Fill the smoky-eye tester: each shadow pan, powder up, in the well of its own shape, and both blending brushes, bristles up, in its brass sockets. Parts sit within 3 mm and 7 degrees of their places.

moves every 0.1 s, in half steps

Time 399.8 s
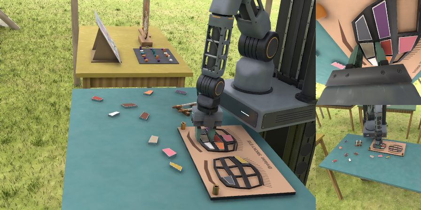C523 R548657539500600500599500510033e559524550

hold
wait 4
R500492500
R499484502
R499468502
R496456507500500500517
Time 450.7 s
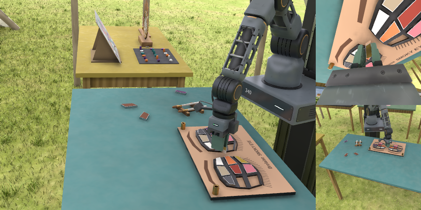C523 R558651513500600500557500582018e590535555

R498502499501500498500
hold
hold
hold
R500498500
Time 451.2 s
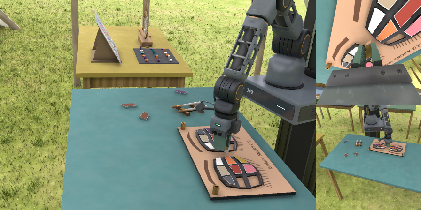C523 R558651514500600500558500582018e592535556

hold
hold
hold
R502500501500496500500
R502500504500488500500
R506500506500470500500
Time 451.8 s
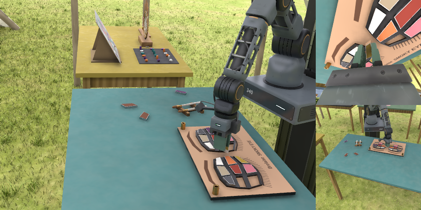C523 R558651514500600500554500584018e592535556

R509500511500450500500
R512500515500434500500
R513500516500426500500
R515500517500424500500
R515500517500422500500
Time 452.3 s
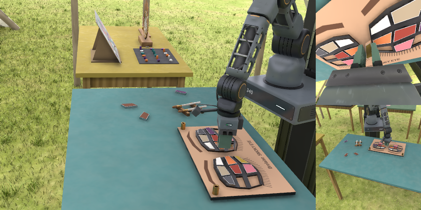C523 R561651518500600500500500600018e593533557

R517500518500422500500
R514498519500422500500
R515498517500422500500
R515500517502422501500
R515500517502420501500
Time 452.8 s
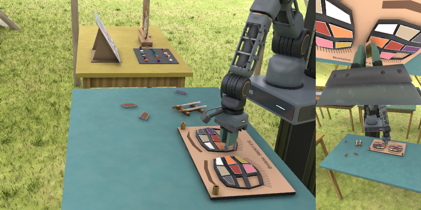C523 R565651522500600500435500576018e594530559

R515500517500420500500
R514502519500422500500
R513504516500428500500
R511510512500444500500
R508516510500460500500
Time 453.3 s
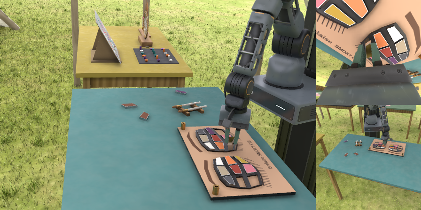C523 R569652526500600500402500521018e595528560

R506516506500478500500
R502510501500490500500
R500506500
hold
hold
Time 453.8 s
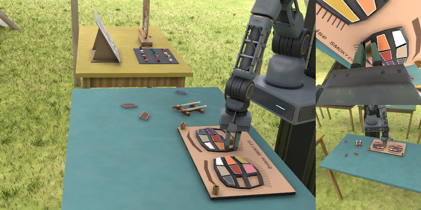C523 R570654527500600500401500511018e595530559

R500498500
hold
hold
R500504500
R500510500
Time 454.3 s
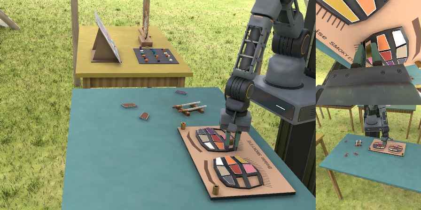C523 R570655527500600500401500511018e595530559

R500512500
R500510500
R500508500
R500508500
hold
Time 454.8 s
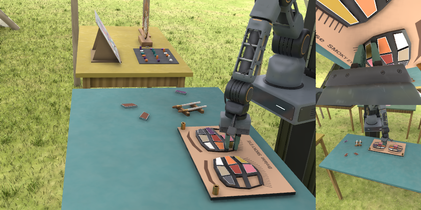C523 R570657527500600500401500511018e594532558

hold
hold
R500500500500500500510
R500500500500500500505
hold
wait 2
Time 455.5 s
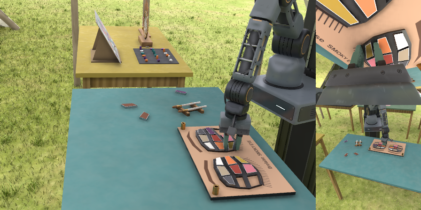C523 R570657527500600500401500511026e594532558

hold
hold
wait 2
R499494502
R499484502
R499468502
